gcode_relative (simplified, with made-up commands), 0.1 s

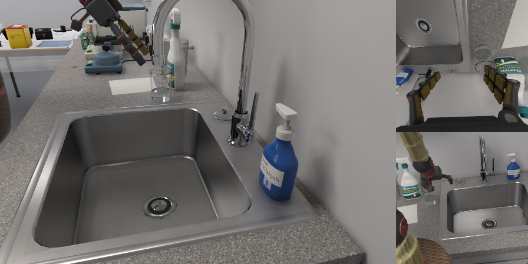R 620 -107 329, 59 -12 -80, 8 99 -8, 114. Camera 576 -904 524, 23 85 -48, 97 -25 2

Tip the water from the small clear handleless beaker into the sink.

G91 G1 X7.3 Y16.4 Z-4.6 A1.1 B-1.3 C0.2 S113.9
